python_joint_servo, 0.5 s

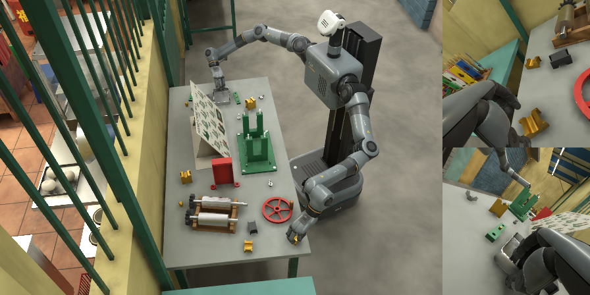R joints 53 83 -97 52 -4 86 48, 492 -481 25, 8 31 -95, 13 94 32, 19, tips 17 29 124, 25 64 125, 6 66 124, -14 65 121. L joints 22 65 -5 69 60 -60 6, 602 636 60, 1 0 -100, -96 -26 -1, 48, tips 17 -14 123, 27 -79 124, 6 -79 124, -13 -40 67. Torso joints 576. Base. Camera 1110 1358 1547, -20 -65 -73, -92 38 -9
right.servo_j([0.918, 1.451, -1.694, 0.905, -0.070, 1.502, 0.838])
right.gripper.move(0.019)
right.move_thumb(0.017, 0.029, 0.124)
right.move_index(0.025, 0.064, 0.125)
right.move_middle(0.006, 0.066, 0.124)
right.move_ring(-0.014, 0.065, 0.121)
left.servo_j([0.378, 1.138, -0.087, 1.209, 1.044, -1.046, 0.098])
left.gripper.move(0.048)
left.move_thumb(0.017, -0.014, 0.123)
left.move_index(0.027, -0.079, 0.124)
left.move_middle(0.006, -0.079, 0.124)
left.move_ring(-0.013, -0.040, 0.067)
torso.move(0.576)
base.move(0.000, 0.000, 0.000)

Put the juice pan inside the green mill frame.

right.servo_j([0.918, 1.450, -1.694, 0.904, -0.070, 1.503, 0.838])
right.gripper.move(0.002)
right.move_thumb(0.017, 0.039, 0.124)
right.move_index(0.024, 0.056, 0.125)
right.move_middle(0.006, 0.057, 0.124)
right.move_ring(-0.013, 0.053, 0.121)
left.gripper.move(0.049)
left.move_thumb(0.017, -0.014, 0.124)
left.move_index(0.026, -0.079, 0.124)
left.move_ring(-0.013, -0.040, 0.066)
